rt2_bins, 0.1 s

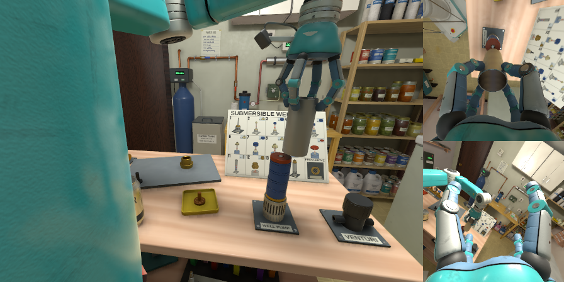R 370 14 598, 31 95 -7, 91 -32 -26, 126, tips 0 -73 123, 72 0 123, 0 72 123, -72 0 123. L 447 288 268, -1 2 -100, -21 98 2, 42, tips 0 26 123, 28 0 123, 0 -29 123, -27 0 123. Base. Head 60 19. Camera 124 81 309, 48 82 -33, 86 -51 0

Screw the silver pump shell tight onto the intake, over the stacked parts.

0 128 128 128 128 128 128 0 128 128 128 128 128 128 128 128 128 128 128 128 125 130 128 128 128 134 200 128 128 128 128 128 128 128 128 128 128 128 128 128 128 128 128 128
